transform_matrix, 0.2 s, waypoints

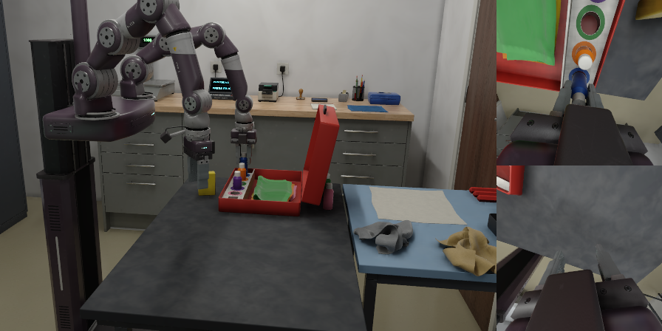R 394 -305 170, -1 1 -100, 56 -83 -1, 61. L 464 210 91, 0 0 -100, -100 2 0, 30. Base. Camera 668 -1562 586, -10 96 -28, 99 11 1
right matrix: 0.830 0.558 -0.007 0.394 0.558 -0.830 0.006 -0.305 -0.002 -0.009 -1.000 0.170; gripper: 0.061
left matrix: -0.017 -1.000 0.003 0.464 -1.000 0.017 -0.002 0.210 0.002 -0.003 -1.000 0.091; gripper: 0.030
base: 0.000 0.000 0.000

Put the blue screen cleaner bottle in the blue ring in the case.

right matrix: 0.830 0.558 -0.007 0.394 0.558 -0.830 0.006 -0.305 -0.003 -0.009 -1.000 0.170
left matrix: -0.016 -1.000 0.003 0.464 -1.000 0.016 -0.002 0.210 0.002 -0.003 -1.000 0.086; gripper: 0.027
